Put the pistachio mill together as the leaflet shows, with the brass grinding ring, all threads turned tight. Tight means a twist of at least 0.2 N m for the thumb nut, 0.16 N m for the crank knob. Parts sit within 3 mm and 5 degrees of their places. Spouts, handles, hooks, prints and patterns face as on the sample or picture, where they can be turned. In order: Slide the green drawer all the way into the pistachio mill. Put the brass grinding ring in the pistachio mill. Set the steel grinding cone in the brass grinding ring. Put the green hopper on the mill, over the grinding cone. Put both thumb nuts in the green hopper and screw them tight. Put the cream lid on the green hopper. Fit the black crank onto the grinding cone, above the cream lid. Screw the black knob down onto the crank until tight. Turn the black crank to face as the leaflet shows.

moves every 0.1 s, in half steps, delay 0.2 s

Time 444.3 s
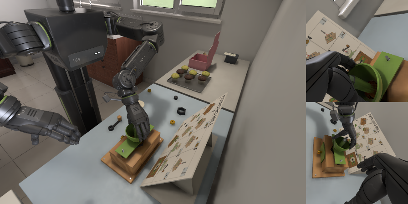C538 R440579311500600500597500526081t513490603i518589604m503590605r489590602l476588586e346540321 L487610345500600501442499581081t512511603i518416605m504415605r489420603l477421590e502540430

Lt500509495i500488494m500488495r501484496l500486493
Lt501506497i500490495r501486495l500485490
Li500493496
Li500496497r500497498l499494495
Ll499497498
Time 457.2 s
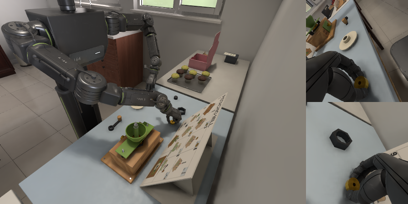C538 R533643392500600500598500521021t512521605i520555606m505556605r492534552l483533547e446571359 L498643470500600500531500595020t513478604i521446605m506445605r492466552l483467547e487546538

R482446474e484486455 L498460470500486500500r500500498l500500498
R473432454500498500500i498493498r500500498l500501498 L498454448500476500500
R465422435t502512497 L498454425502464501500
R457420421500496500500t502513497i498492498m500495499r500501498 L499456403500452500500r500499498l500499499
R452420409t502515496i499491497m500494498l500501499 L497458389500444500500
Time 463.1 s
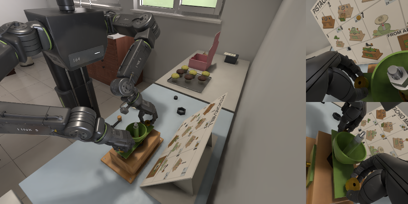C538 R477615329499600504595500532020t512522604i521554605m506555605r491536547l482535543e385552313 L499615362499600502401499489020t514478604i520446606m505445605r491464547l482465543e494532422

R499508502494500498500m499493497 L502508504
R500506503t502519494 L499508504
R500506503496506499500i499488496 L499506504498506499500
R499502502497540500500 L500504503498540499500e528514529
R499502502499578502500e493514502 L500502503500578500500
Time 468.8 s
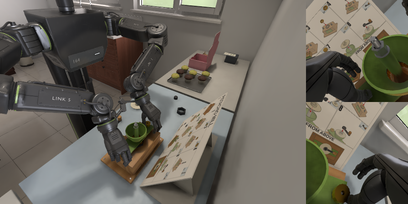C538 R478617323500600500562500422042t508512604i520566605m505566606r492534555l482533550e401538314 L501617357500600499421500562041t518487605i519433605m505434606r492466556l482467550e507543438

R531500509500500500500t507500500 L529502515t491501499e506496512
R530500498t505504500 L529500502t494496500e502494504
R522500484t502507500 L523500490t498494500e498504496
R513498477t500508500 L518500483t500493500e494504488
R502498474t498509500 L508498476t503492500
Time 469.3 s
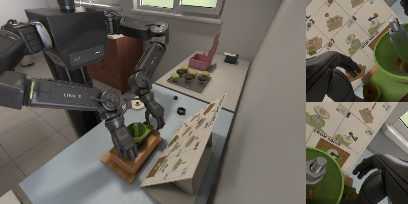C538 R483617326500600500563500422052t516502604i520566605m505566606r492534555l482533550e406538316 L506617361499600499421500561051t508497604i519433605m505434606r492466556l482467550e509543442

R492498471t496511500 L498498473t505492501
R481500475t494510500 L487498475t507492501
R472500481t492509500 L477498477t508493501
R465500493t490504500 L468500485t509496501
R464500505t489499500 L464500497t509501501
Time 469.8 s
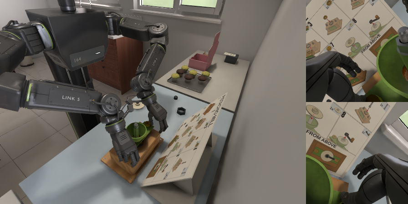C538 R484617322500600500562500422039t520515604i520566605m505566606r492534555l482533550e406538316 L508617357499600500421500562040t506486604i519433605m505434606r492466556l482467550e508543439

R471500518t491495500 L466500511t508505501
R479500527t494492500 L474500523t506508501
R494500534t498492500 L485500532t502510500
R507498533t500493501 L499502534t498510500
R516498528t503494501e531496509 L510502533t495510500
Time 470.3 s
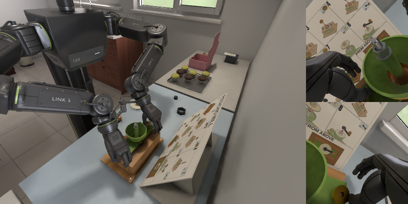C538 R478617322500600500562500422038t507516604i520566605m505566606r492534555l482533550e401539314 L502617356500600499421500562035t519481604i519433605m505434606r492466556l482467550e507543438

R524498521t507495501e531494509 L521500529t493508500
R530498510t510498501 L528500519
R533498500t513501501 L534502509t491499500
R530498488t514507501 L532500495t490494500
R521500476t512512501 L528500484t489489500
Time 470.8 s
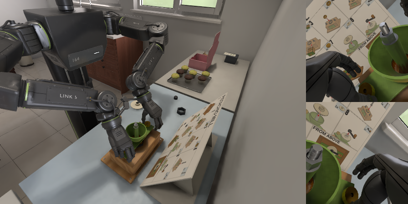C538 R481617326500600500563500422052t504502603i520566605m505566606r492534555l482533550e405538316 L503617361500600499421500562053t520498604i519433605m505434606r492466556l482467550e509543442

R509502469t506515500 L516500472t493486500
R495500468t501514500 L502500468t499486500e487500477
R480498477t497507500 L485498473t502490500e485500473
R470496487t495503500 L475496483t505494500
R468498498t494500500 L471498492t506498500
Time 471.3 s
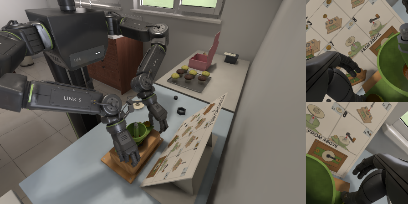C538 R485618322499600500562501422038t520515604i520566605m505566606r492534555l482533550e406539316 L508618357499600500421499562040t505486604i519433605m505434606r492466556l482467550e508544440

R469500507t493496500 L468500503t507502501
R475500519t493492500 L472500514t506506501
R481500528t494489501 L474500523t505510502
R491500534t496486501 L485500532t503513502
R502500537t500485501 L495502536t499515502
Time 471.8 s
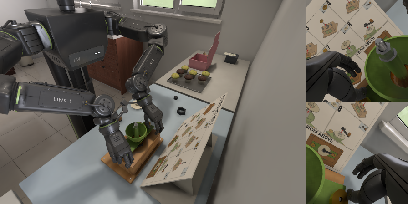C538 R479617321500600500562500422031t512523603i520566605m505566606r492534555l482533550e401538314 L503617355500600500421500562031t514476603i519433605m505434606r492466556l482467550e507543437

R507498531t503487501 Lt495515501
Rt506490501 L504502521t492512500
Rt508495501 Lt491507499
Rt506500500 L505500506t491501499
Rt505503500 Lt494497499
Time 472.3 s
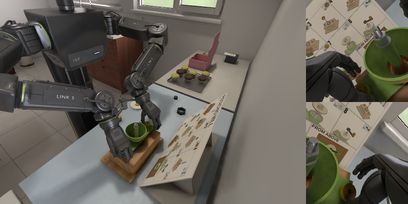C538 R479617326500600500563500422049t509505604i520566605m505566606r492534555l482533550e403539315 L501618360500600499421500561049t516495605i519433605m505434606r492466556l482467550e508543440

Rt503505500 Lt496495500
Rt502507500 Lt499494500
Rt501508500 Lt500492500
R508500503t501509500 L506498505t501491500
R516500505t500510500 L514498508t501490500
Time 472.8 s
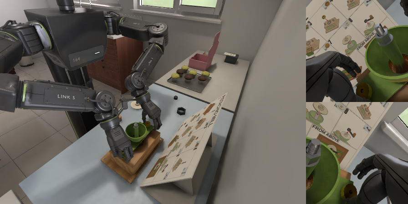C538 R479617326500600500563500422049t514505604i520566605m505566606r492534555l482533550e403539315 L502618360500600500421500562050t510495604i519433605m505434606r492466556l482467550e508543441

R525498504t500511500 L523498510t501489500
R530498498t501512500e528496509 L529498505t501488500
R530498488t502514500 L532500495t501486500
R523500477t501516500 L528500484t502485499e494496488
R510500470t498516499 L517500475t504486499e491496483
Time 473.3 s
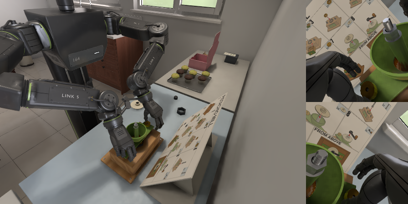C538 R482617327500600500563500422050t514504604i520566605m505566606r492534555l482533550e406539316 L504618361500600500421500562048t510494604i519433605m505434606r492466556l482467550e509543442

R495500468t496512499 L503498470t505490499e487500475
R482498474t496505499 L488498473t504496500
R475496483t498495500 L480496480t501504501
R474496495t499491501 L477496490t500508501
R474498505 L474498498t499508501
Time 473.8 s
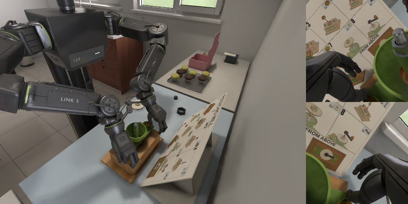C538 R483618321500600500562500422032t513522604i520566605m505566606r492534555l482533550e405538316 L507618356499600500421500562033t514479604i519433605m505434606r492466556l482467550e508543439

R476500514t500492501 L473500509t499509501
R479500524t500490500 L472500519t499511501
R485500532t501488500 L480500530t499513501
R498500539t503487500 L490500535t497515501
R512498537t504489501 L505500536t494515500
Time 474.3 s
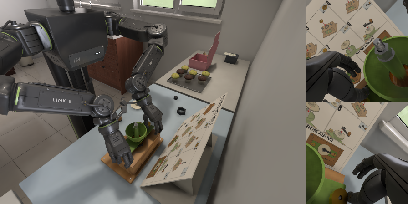C538 R479617321500600500562500422036t510518604i520566605m505566606r492534555l482533550e401538314 L502617355500600500421500562034t516480604i519433605m505434606r492466556l482467550e507543437

R524498531t507492501 L518502532t492511499
R531498516t508497501e531498509 L527502524t491505499
R532500502t508502500e528498509 L531502512t493499499
R526500490t505505500e522496507 L528500496t496495500e500496500
R518500481t502507500 L521500486t500493500
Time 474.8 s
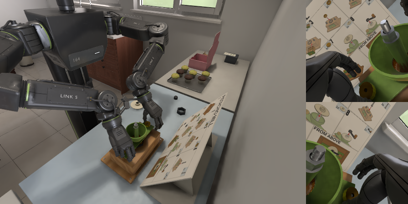C538 R481617327500600500563500422052t513502605i520566605m505566606r492534555l482533550e405539315 L504618361500600499421500561052t511498604i519433605m505434606r492466556l482467550e509543441

R507498475t500509500 L513496477t502492500
R498500473t497510500 L502498474t504492501
R487500475t495510500 L492498474t506492501
R477500477t493509500 L481500475t509493501
R470500487t492505500 L472500481t510495500
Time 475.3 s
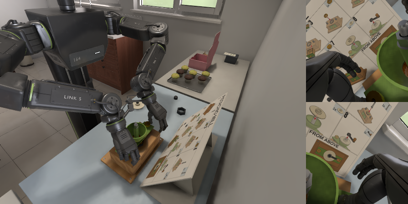C538 R485617323500600500562500422045t521509604i520566605m505566606r492534555l482533550e407539316 L508618358500600500421500562045t505491604i519433605m505434606r492466556l482467550e508543440

R466500499t490501500 L465500490t510499500
R467500513t490497500 L465500506t509504501
R473500525t491493500 L470498519t506507501
R485500532t494490500 L481498528t503509501
R499500534t498490501 L493500532t499508501
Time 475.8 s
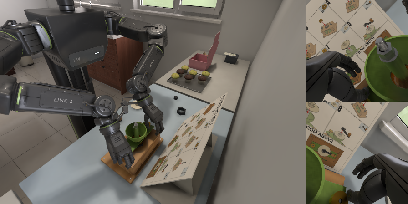C538 R480617321500600500562500422032t511521603i520566605m505566606r492534555l482533550e402539315 L503618355500600500421500562034t517480604i519433605m505434606r492466556l482467550e506544437

R513500533t501491501 L506500535t496508501
R521500532t504492501 L516500535t494506500e513492523
R530498523t508495501e539496512 L525500530
R535498510t511499501e539496512 L535500517t492500500
R536498493t513504501e528496509 L538500499t490495500
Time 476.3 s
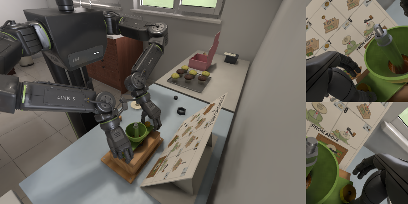C538 R480618326500600500563500422047t502507603i520566605m505566606r492534555l482533550e403539315 L502618360500600499421500562048t522494605i519433605m505434606r492466556l482467550e508543441

R528498476t511508501 L536500483t490491500
R514500465t506510500 L523500470t493489499
R497500462t502508500 L505498464t498492499
R482498468t499505500 L489498466t502497500
R470496477t496502500 L475496473t504500501
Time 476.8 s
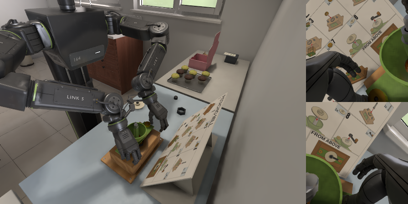C538 R486618323499600500563501422043t517510605i520566605m505566606r492534555l482533550e408539316 L509618359499600500421500561043t508488604i519433605m505434606r492466556l482467550e509543441

R465498490t495499500 L468498483t504502501
R462498503t494497500 L461498495t505504501
R464500517 L461498508t505506501
R471498531t496494500 L464500523t504508501
R485498539t498494500 L476500534t502509500
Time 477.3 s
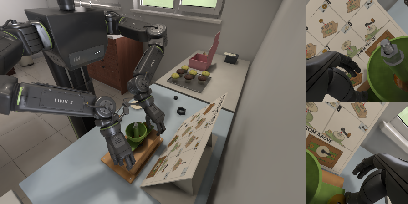C538 R480618319500600500562500422037t513517604i520566605m505566606r492534555l482533550e402539315 L504618354499600500421500562037t512482604i519433605m505434606r492466556l482467550e506544437

R501498541t500495500 L491500541t500507500
R510498536e525498507 L502500537t498505500e511500516
R510500523t503498500 Lt497502500e507492511
Rt504500501 L503498512t496499500
Rt504502501
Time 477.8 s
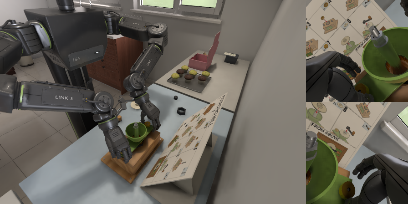C538 R478618326500600500563500422045t509509604i520566605m505566606r492534555l482533550e402539315 L501618360500600499421500562047t516493605i519433605m505434606r492466556l482467550e508543439

Rt504504500 Lt497496499
Rt503505500 Lt498496499
Rt503505500 Lt498495499
Rt503506500 Lt499495500
R503498502 L504500505t499494500
R514498505t503507500 L513500510
R525498507 L525500514t499493500
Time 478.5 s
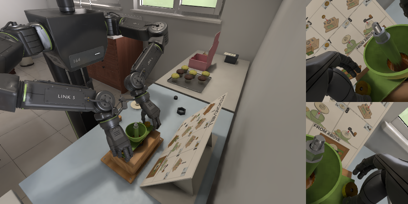C538 R479618327500600500563500422045t512508605i520566605m505566606r492534555l482533550e403539315 L501618360500600500421500562046t512492604i519433605m505434606r492466556l482467550e508542440

R536498503t503508499 L535498510
R539498492t503510499 L540498501t498491500
R533498480t501511499 L537500485t499490499
R520500468t499510499 L527500475t501490499
R503498464e494492498 L510498467
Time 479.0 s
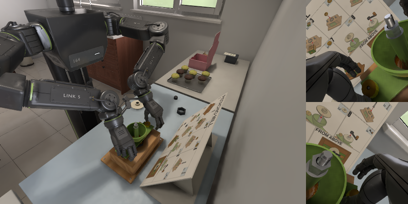C538 R483618327500600500563500422045t515509604i520566605m505566606r492534555l482533550e407540316 L505618362500600500421500562045t510491605i519433605m505434606r492466556l482467550e509542442

R489498466t498497501 L496496466t501503501
R475496473t498494501 L482496471t501505501
R468498483 L474500478t501505501
R464498497t499496500 L466500489
R463500512 L462500501t502505500
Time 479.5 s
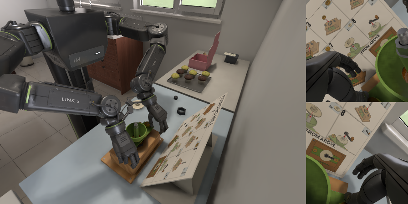C538 R484618320500600500562500422038t514516604i520566605m505566606r492534555l482533550e405539316 L508618356500600500421500562039t512485604i519433605m505434606r492466556l482467550e507543438

R468500525t499495500 L462500516t503506500
R476500537t499493500 L467500530t502508500
R492498542t500492500 L482498539t500510501e511494519
R505498542t501493500 L497498543t498509500e512490520
R511498531t503496501 L505498532t497506500
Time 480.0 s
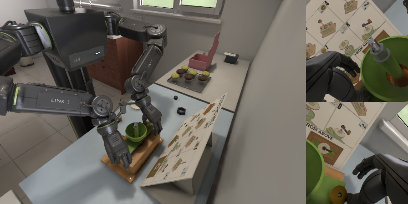C538 R478618321500600500562500422039t511515604i520566605m505566606r492534555l482533550e400539314 L501618355500600500421500562038t516484604i519433605m505434606r492466556l482467550e506544437

Lt496502500
Rt503501501 L501500508t496499500
Rt502503500 Lt497497500
Rt502504500 Lt498496500
Rt501504500 Lt499495500
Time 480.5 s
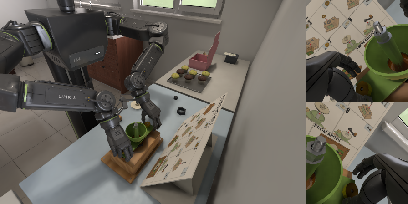C538 R479618327500600500563500422047t512507605i520566605m505566606r492534555l482533550e403540315 L501618360500600499421500562048t513494605i519433605m505434606r492466556l482467550e508542440

Rt500499500i500497500m500497500 Lt500501500i500503500m500503500
R499498504t499503500i499498500 L499500504t501497500i500502500m500502499
R495498509t500510499i499495499m500495499r500500498l500500499 L494500508t501491499i500504499m500505498r500500498l500500499
R490498513t500517498i499493499m500493498l500500498 L489498511t502483498i500506499m500507498l500500498
R488498516500492500500t501519497i499492499m500493498r500500497l501500498 L486498515500492500500t502480497i500508499m500507498r500500497l501500498
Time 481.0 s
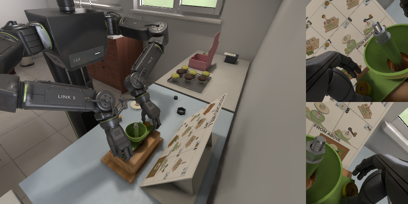C538 R479618327500600500563500422043t513508605i520564605m505564605r492534555l482533550e403540315 L501618361500600500421500562044t512492605i519435605m505436605r492466556l482467550e508542440

R490498513500454500500t501520496i500492499m500493498l501500498e471490492 L489498511500456500500m500505499l501500498e485504473
R495498509500412500500t499499501i501505501m500505502r500500502l500500501e446488488 L492498507502414501500t500501501i501497501m501495502r500500502l500500501e460486434
R498498503502376501500t499495501m500507502r500500502 L498498503502382501500r500500502
R495500509498360499500 L501496498502368501500t500507501i500495501
R498496503496374495500r500500501l500500501e470478497 L497496500506398502500t500503500i500498500m500498500r500500501l500500501e424458406
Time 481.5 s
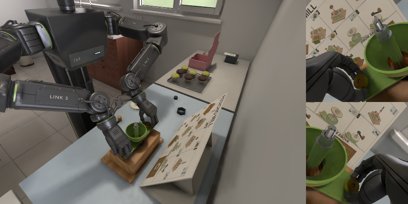C538 R477618329498600503581503441029t514517605i520559605m505559605r492534554l482533548e399539314 L499618363500600497409501541028t513481604i520440605m505440604r492467554l482467548e507542438

R499494504498394493500r500500501 L496494502504438498500t500501500
R503494502498412493500t500501500e508476503 Lt500499500
R506494502498426493500e504500501
R507494501499448494500 L502498504
hold
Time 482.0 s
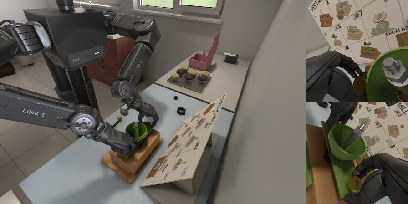C538 R476618330498600500599502515035t513515605i520563605m505563605r492534555l482533550e393533313 L499618362500600500401500488036t513485605i520437605m506437605r492467555l482467550e496536423

hold
R498496503
hold
hold
hold
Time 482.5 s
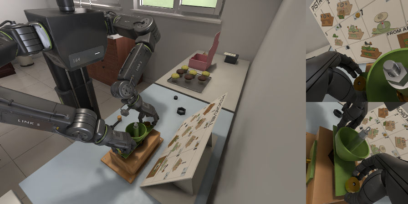C538 R477618329500600500595500532034t513516605i520563605m505563605r492534555l482533550e393535313 L499618362500600500401500488035t513484605i520437605m506437605r492467555l482467550e495536423

R499500504500498500500t500504500i500497500m500497500 L499500502500498500500t500496500i500503500m500502500
R498500503500496500500t500506500i500495500m500495500e498514499 L498500503t500494500i500505500m500505500
R498500503500498500500t500506500i500495500e494518498 Lt500494500i500505500
R498498503500502500500t500503500i500494500m500495500e494518498 L499498504500502500500t500498500i500505500m500505500
R500498503500506500500t500500499i500494500m500495500e496510499 L500498503500506500500t500500499i500505500m500505500
R500498503500514500500i500499500m500495500e497506500 L500500503499514502500i500505500m500505500e509506507
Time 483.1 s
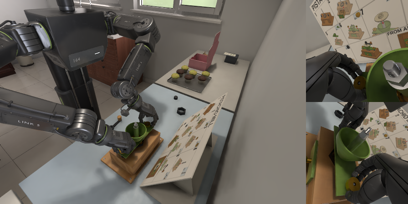C538 R477618329500600500594500534026t513520605i520559605m505559605r492534555l482533550e392536313 L499618362500600500401500487027t513481605i520441605m505441605r492467555l482467550e495536423

R499500504499536502500t500506499i499497499m500499499e491510498 L500500503499536502500i500505500m500505500e526512528
R498500503499560502500t501514497i499495498m500497498r500500498l501500499e481528495 L500498503500560500500t500498500i500501500m499500500
R498500503497582500500t501517496i499493498m500496498l501500498 L498498503498582499500t500490499i499503499m500502499r500499499l500500499
R500498500498598499500t503515496i499493498m500494498r500500497 L496498502498598499500t500482496i499507498m500505498r500500498l501500498
R503496500498608496500t504515496i499491498m500492497l501500498e512538501 L498498503498606499500t500479494i498509497m500508497r500500497e558514578
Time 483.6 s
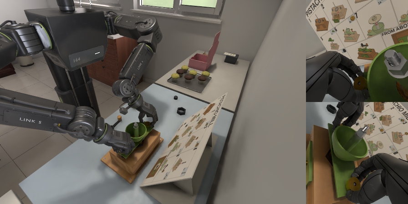C538 R477618329498600500598502518021t512522604i520556605m505556605r492534555l482533550e390539312 L499618362499600500400499503024t514482604i520446606m505446605r492467555l482467550e498537426

R503496500496614495500t505516495i498489497m500490496r500500498l500500498 L499498502500612500500t500481494l501500498e563540595
R503496500496616495500t504517495r500500498l500500498 L500498503499614502500t499481494i498511496m500510496r500500498l501500498
R503496500497618498500t503518494r500500498l500500498e571518512 L500498503497616500500t497481494i499512496r500500498l500500498
R500496500498618499500t503519494m500493497r500500498e588504517 L499498502497616500500t495481494r500500498l500500498
R499498502498616499500e607474525 L498500503498616499500
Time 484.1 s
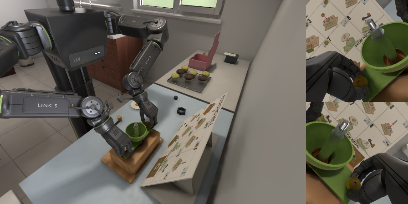C538 R477618329499600500587501450020t513523604i520555605m505555604r492534551l482533546e392546313 L499618362499600501426499567020t517478604i519446605m505446605r492466552l483467547e508539440

R499496502497596500500r500501498l500501498e605450528 L500498503497596500500t492482494r500500498l500499498e505468514
R500496500496564499500 L500496503496562499500
Lt489483494i498510497r500499498
hold
R498496499499504502500r500501499l500501499 L502498501500504500500t487483494l500499499
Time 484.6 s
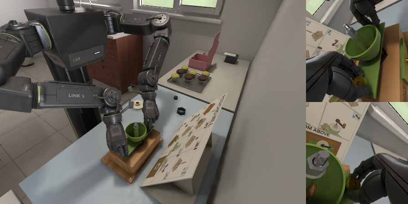C538 R477618329500600501534501406020t512522604i520555605m505555604r492534548l482534544e408542317 L498618362499600500486499599017t520477604i520448605m505447605r492467549l482467544e511535447

hold
Li499510497r499499499
L502498504
Rt502510498i499496499m500497499 Lt494491498i499505499m500505499
R500496500499504502500t499500500i500499500m500499500e509492502 L502498504500502500500t500501500i499500500m500501500r501501501
